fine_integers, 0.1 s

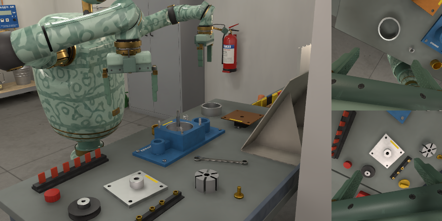R 421 -361 254, 0 0 -100, 88 47 0, 110. L 448 302 240, -1 0 -100, -7 -100 0, 110. Base. Camera 822 -1115 491, -36 88 -31, 93 36 -4
42146,-36085,25402,16222,26874,-48,11000,44805,30171,23957,-31358,1043,144,11000,0,0,0

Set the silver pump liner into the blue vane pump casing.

42165,-36088,25390,16224,26876,-49,11000,45739,30101,18611,-31376,1593,31,11000,23,-2,1
